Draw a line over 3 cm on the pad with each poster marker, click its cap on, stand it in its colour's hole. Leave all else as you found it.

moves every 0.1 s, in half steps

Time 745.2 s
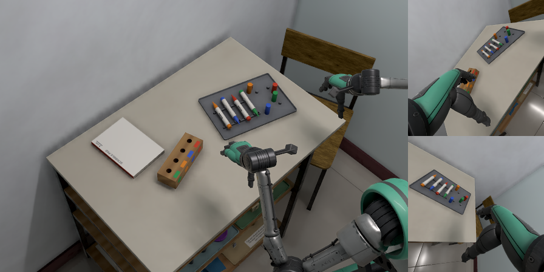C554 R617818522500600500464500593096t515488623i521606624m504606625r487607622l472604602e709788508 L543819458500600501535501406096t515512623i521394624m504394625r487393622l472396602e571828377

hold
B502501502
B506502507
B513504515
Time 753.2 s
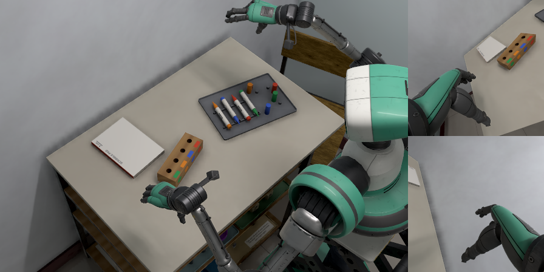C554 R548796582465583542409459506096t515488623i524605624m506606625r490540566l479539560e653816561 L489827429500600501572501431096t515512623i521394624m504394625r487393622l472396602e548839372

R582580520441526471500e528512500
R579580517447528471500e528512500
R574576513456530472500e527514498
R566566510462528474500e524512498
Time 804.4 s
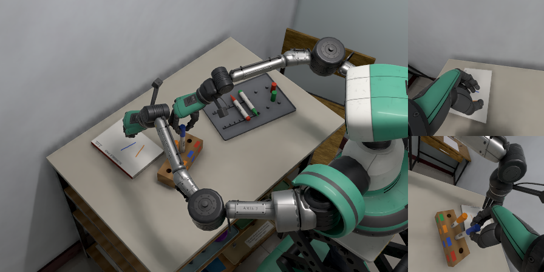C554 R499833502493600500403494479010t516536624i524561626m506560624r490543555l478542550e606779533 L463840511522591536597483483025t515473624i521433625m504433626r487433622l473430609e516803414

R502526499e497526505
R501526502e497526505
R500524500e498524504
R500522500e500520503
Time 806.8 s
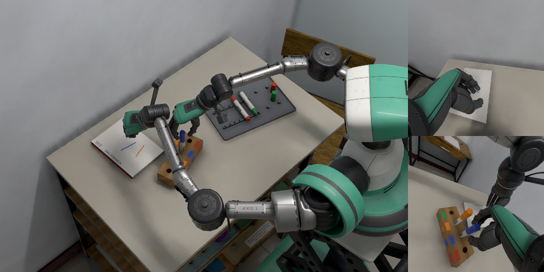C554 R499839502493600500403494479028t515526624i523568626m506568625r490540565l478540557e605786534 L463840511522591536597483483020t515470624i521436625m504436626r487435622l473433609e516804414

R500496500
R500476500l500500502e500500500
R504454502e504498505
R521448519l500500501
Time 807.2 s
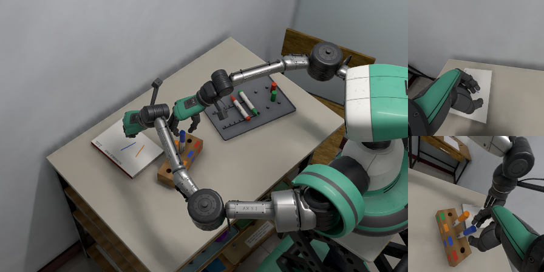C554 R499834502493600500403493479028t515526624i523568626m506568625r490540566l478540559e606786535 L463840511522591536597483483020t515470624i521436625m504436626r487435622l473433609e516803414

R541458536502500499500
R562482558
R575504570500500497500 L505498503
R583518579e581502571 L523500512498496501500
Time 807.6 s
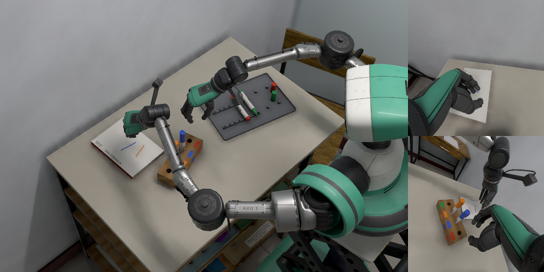C554 R511831514494600501402494479028t515526624i523568626m506568625r490540566l478540559e616784546 L464840511522591536597483483020t515470624i521436625m504436626r487435622l473433609e516803414

R584520581 L548502525496490501500
R585520580500500497500 L573504538491486502500
R585520580499500496500 L590504547491484502500
R584520581e587512542 L599506552490482501500e504498551
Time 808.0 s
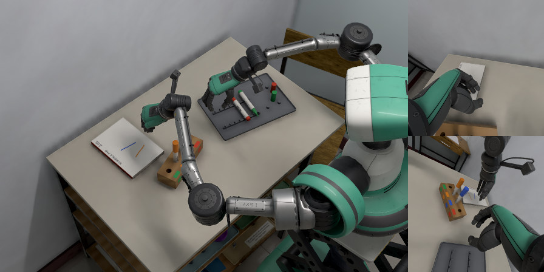C554 R528835531495600500402496479028t515526624i523568626m506568625r490540566l478540559e633786558 L479842519517593533598484494020t515470624i521436625m504436626r487435622l473433609e516804418

R584522581e589510535 L603508554490480501500e507496564
R583520579500500497500 L605506556488480502500e514498572
R584520578 L605506556490482501500e520500580
R584520578500502497500 L606506555490482501500e525500586
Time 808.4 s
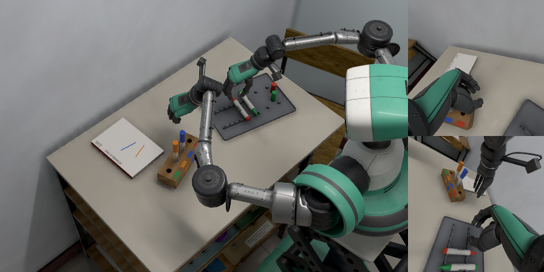C554 R545839547496600500402497479028t515526624i523568626m506568625r490540566l478540559e651789564 L499843530513595528598484509020t515470624i521436625m504436626r487435622l473433609e519804432

R583520579 L606508555490480501500e535500591
R583520579 L605506556490480501500e543500595
R581518581500500497500 L605504556490482501500e553496597
R584522578 L606508555488482502500e563498596
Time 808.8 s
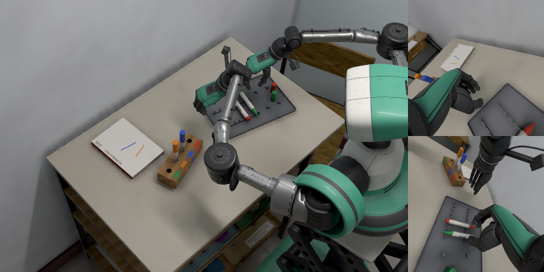C554 R562844563498600500402498480028t515526624i523568626m506568625r490540566l478540559e668792566 L520845542509597523596486523020t515470624i521436625m504436626r487435622l473433609e527803450

R583520579500500497500 L605508556490480501500e573496596
R580528576 L605508556490480501500e583492592
R573536572500502497500 L603510554490482501500e593478589
R556542555 L598520551487480500500e606468583
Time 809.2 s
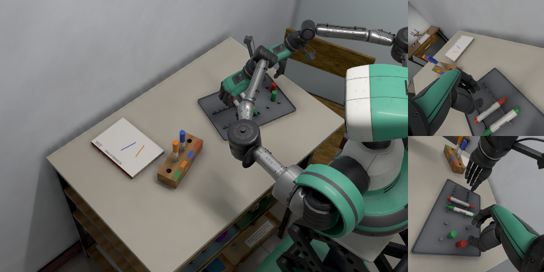C554 R578850578499600500402499480028t515526624i523568626m506568625r490540566l478540559e681794564 L541847553506599516592489537020t515470624i521436625m504436626r487435622l473433609e543801469

R538542536 L583532543487478500500e616470572
R519530516 L545544522490482501500e586494546
R505510506 L505544503496488501500
L486534493497494500500
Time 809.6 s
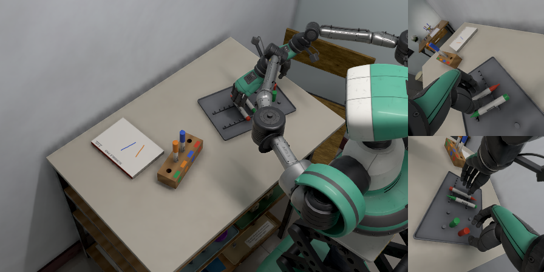C554 R582855581499600500402499480028t515526624i523568626m506568625r490540566l478540559e684796563 L548856557504599510587492548020t515470624i521436625m504436626r487435622l473433609e560799480

L490514495
hold
hold
hold
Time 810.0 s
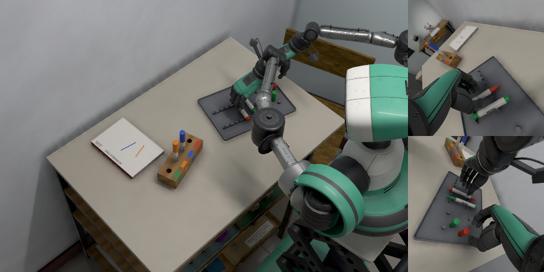C554 R581855581500600500402500480028t515526624i523568626m506568625r490540566l478540559e684796563 L548857556504599510587492548020t515470624i521436625m504436626r487435622l473433609e560800480

hold
L495514497500498500500
L492528494502496499500
L495534494
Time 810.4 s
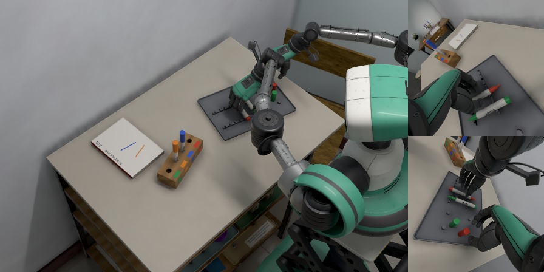C554 R581855581500600500402500480028t515526624i523568626m506568625r490540566l478540559e684796563 L547860556504599510586491550020t515470624i521436625m504436626r487435622l473433609e560802479

L497532497
L500530497
L502528499
L500516500
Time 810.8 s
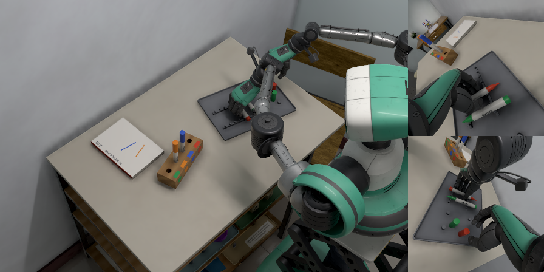C554 R581855581500600500402500480028t515526624i523568626m506568625r490540566l478540559e684796563 L547866555504599511586491550020t515470624i521436625m504436626r487435622l473433609e560805479

hold
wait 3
Lt500497500i500503500m500503500r500504500l500503500
Lt500495500i500505500m500505500r500506500l500505500
Lt500495500i500505500m500506500r500506500l500506500
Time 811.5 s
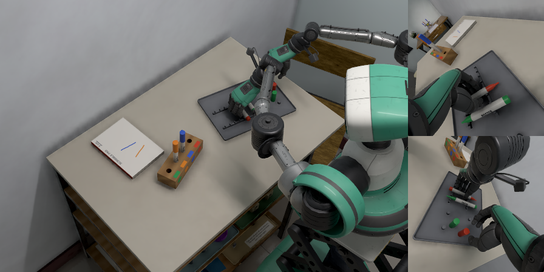C554 R581855581500600500402500480028t515526624i523568626m506568625r490540566l478540559e684796563 L546867555504599511586491550015t515468624i521438626m504438626r487438622l473435610e560805479

Lt500495500i500506500m500506500r500506500l500506500
Lt500499500i500501500m500501500r500507499l500506500
Lt501490497i500505498m500502498r501503499l500505500
Lt502481493i500508496m500503497r501504499
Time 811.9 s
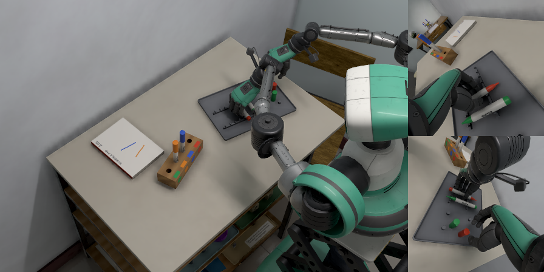C554 R581855581500600500402500480028t515526624i523568626m506568625r490540566l478540559e684796563 L546867555504599511586491550012t515469625i521441626m504441626r487442622l472443610e560805479

Lt503474490i500511495m500505497
Lt502476491r500504498
Li499512496m500506498r500505498
hold
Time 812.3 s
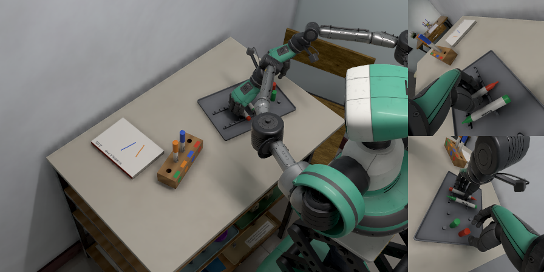C554 R581855581500600500402500480028t515526624i523568626m506568625r490540566l478540559e684796563 L547867555504599511586491550010t515466624i521441625m504441625r487442622l472444610e560805479

hold
Lr501505498
hold
L500496500
L500480500
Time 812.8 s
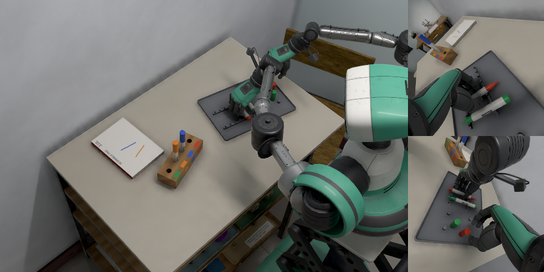C554 R581855581500600500402500480028t515526624i523568626m506568625r490540566l478540559e684796563 L546867555504599511586491550010t515466624i521441625m503441625r487442622l472444610e560805479

L500458500498502501500
L500432500493508501500
L496418498487516503500
L478424490481524505500e489454499
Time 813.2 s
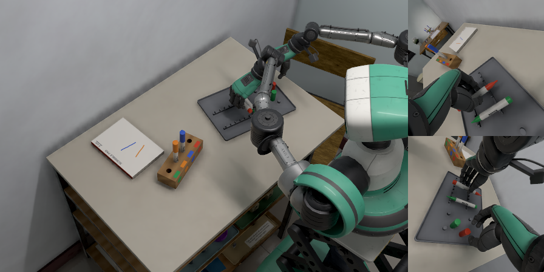C554 R581855581500600500402500480028t515526624i523568626m506568625r490540566l478540559e684796563 L546855555504600506589494545010t516466624i521441625m503442625r487443622l472444610e559800479

L458442478478528505500
L431466464477530504500
L414486454477530504500
L403498451477530507500
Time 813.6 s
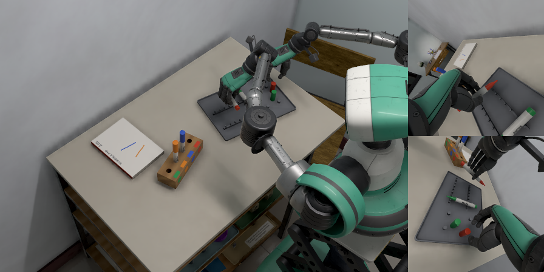C554 R581855581500600500402500480028t515526624i523568626m506568625r490540566l478540559e684796563 L534847548500600490596502526010t516466624i521441625m503442625r487443622l473444610e550794475

L404500448477530507500t500478491i499513495m501505498r501502499
L404498448477530504500e440484454
L404498448477530504500e444484453
L404500448478530505500e449484452
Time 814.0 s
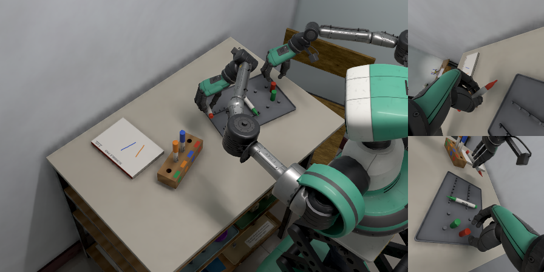C554 R581855581500600500402499480028t515526624i523568626m506568625r490540566l478540559e684796563 L514846537493597475600508504009t516466624i520440625m504442625r488443622l473444610e538792465

L404502448477530507500e453488451
L401498448477530507500e457488450
L404500448477530504500e461490447
L405498446477530504500e463488447
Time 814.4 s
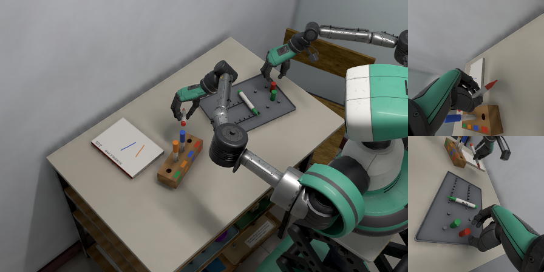C554 R581855581500600500402499480028t515526624i523568626m506568625r490540566l478540559e684796563 L494846526483591463598510482009t516466624i520440625m504442625r488443622l473444610e529789455

L405500446478530505500t499479492r500502499e466490447
L405500446477530507500e471492446
L402500446477530507500e473494449
L405502446477530504500e476498450
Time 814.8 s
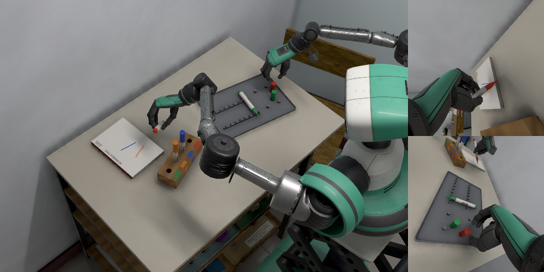C554 R581855581500600500402500480028t515526624i523568626m506568625r490540566l478540559e684796563 L475846514471584453591509460010t516466624i520440625m504442625r488442621l473444610e523788445

L405502446477530504500e479498450
L407506448478532505500e481498453
L412514448478530505500
L431524459483524504500
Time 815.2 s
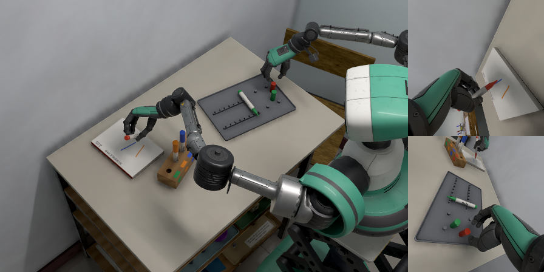C554 R581855581500600500402500480028t515526624i523568626m506568625r490540566l478540559e684796563 L455848503459575448580503440010t516466624i520440625m504442625r488442621l473444610e519788436

R500500500 L453530472487518503500
L478524487493512504500
L493508495t498479492
hold
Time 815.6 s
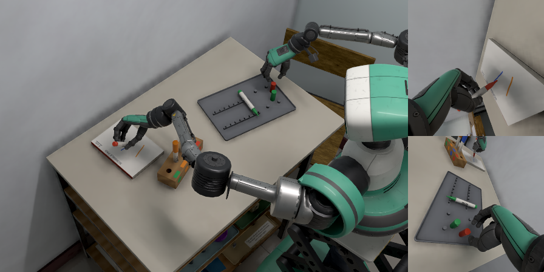C554 R581855581500600500402500480028t515526624i523568626m506568625r490540566l478540559e684796563 L449852499452570447574500433010t516466624i520440625m504442625r488442621l473444610e518790433

hold
hold
hold
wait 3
Re502518499
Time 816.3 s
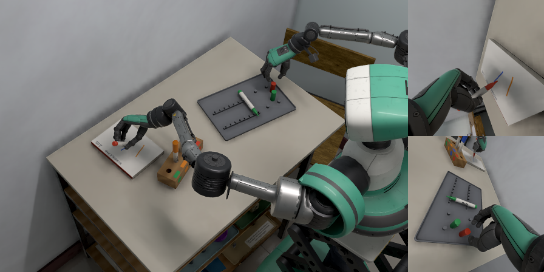C554 R581855581500600500402500480028t515526624i523568626m506568625r490540566l478540559e684796563 L449852499452571447575501433010t515466624i520441625m504441625r488442622l473444610e518790433

Re500534497
Re502540496
Re499536496
Re499536496
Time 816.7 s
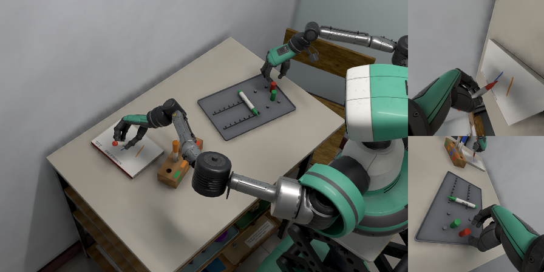C554 R581855581500600500402500480028t515526624i523568626m506568625r490540566l478540559e684803562 L449852499452571447575501433010t515466624i520441625m504441625r488442622l473444610e518790433

Re496538495
Re495540494
R500498500e494540492
Re492540491
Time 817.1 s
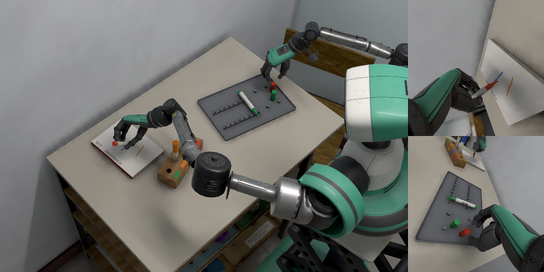C554 R581855581500600500402500481028t515526624i523568626m506568625r490540566l478540559e683811561 L449852499452571447575501433010t515466624i520441625m504441625r488442622l472444610e518790433

Re489544491
Re488546489
R500500500
hold
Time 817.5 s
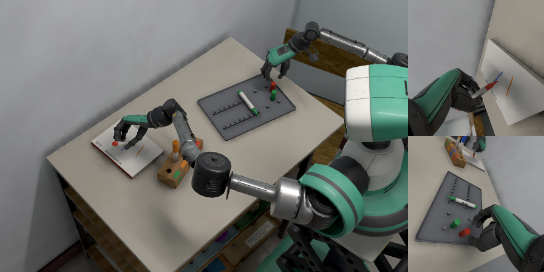C554 R581855581500600500402500481028t515526624i523568626m506568625r490540566l478540559e682819559 L449852500452571447575501433010t515466624i520441625m504441625r488442622l473444610e518790433

hold
hold
hold
R500504497500496500500 L508510506
R502510496500492500500 L513520510
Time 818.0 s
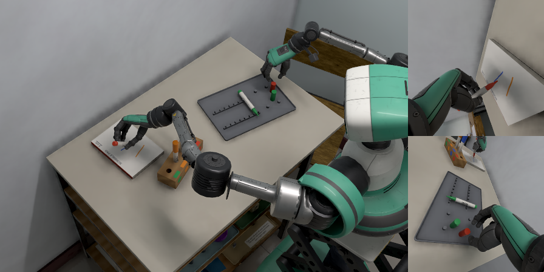C554 R581855581500600500402500480028t515526624i523568626m506568625r490540566l478540559e681818559 L449852500453571447575501433010t515466624i520441625m504441625r488442622l472444610e518790433

R502516493502488499500 L511524507
R502516493502488499500 L500518497
R500518494500492500500 L488510486
R499518496500496500500 L481504477e497496487
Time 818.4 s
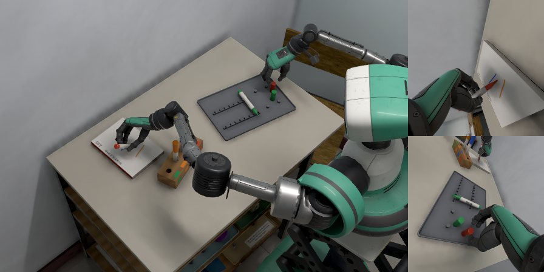C554 R582858580500600500404500473028t515526624i523568626m506568625r490540566l478540559e681820559 L450856500452571447575501433010t515466624i520441625m504441625r488442622l473444610e518792434

R500518497 L474502469e496494483
R500516500 L471500469
R500518500 L469502466
R500518500 L471502469
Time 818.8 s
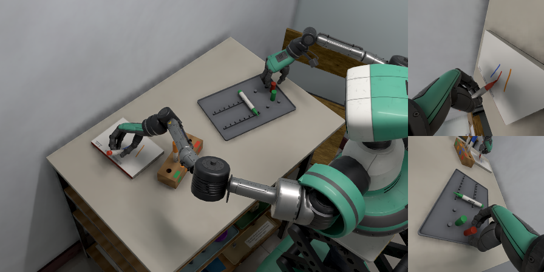C554 R582862579500600500404500472028t515526624i523568626m506568625r490540566l478540559e681821558 L445856494453571448575501433010t515466624i520441625m504441625r488442622l473444610e517792430

R500516500 L475502474
R500514500 L482496479
R500508500 L490478488
L494462492
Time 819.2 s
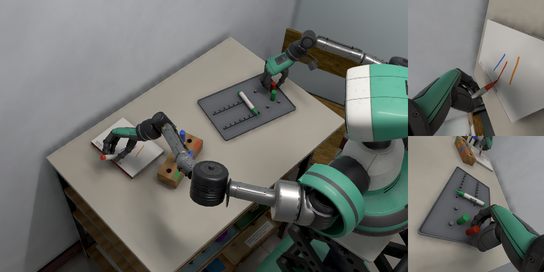C554 R581865579500600500404500472028t515526624i523568626m506568625r490540566l478540559e681821558 L441855489453571448575501433010t515466624i520441625m504441625r488442622l473444610e517791427

L499468498
L502486499
hold
hold
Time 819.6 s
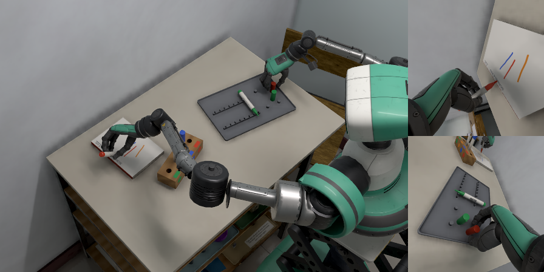C554 R582865579500600500404500472028t515526624i523568626m506568625r490540566l478540559e681821558 L441851489452571448575501433010t515466624i520441625m504441625r488442622l473444610e516790426

hold
Rt500505501i500493500m500494500 L507478502505502490500t501470486i500518493m500508497r500503499
Rt500510501i500488500m500489500 L516458507513504481500t501468484i500519492m500508496
Rt500504499i500497499m500497499 L526446515518506475500t501467484i500520492m500509496r500504499l500501500e498470470
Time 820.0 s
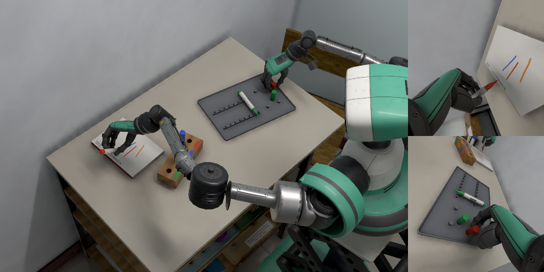C554 R581865580500600500404500472015t515531625i524561626m506561626r490540566l478540559e681821558 L443846490457577453573499432009t515465624i521441625m504441625r487442622l472444610e516788423

Rt501516495i499491497m499492497r500500498l501500499 L538456523521508472500e499472474
Rt503527489i498486495m499488494r500500497l501500497 L544470534521508469500
Rt504533486i497481493m499483493 L550484541523508468500
Ri497481492r500500497 L553492547523508468500i497518492r501505498
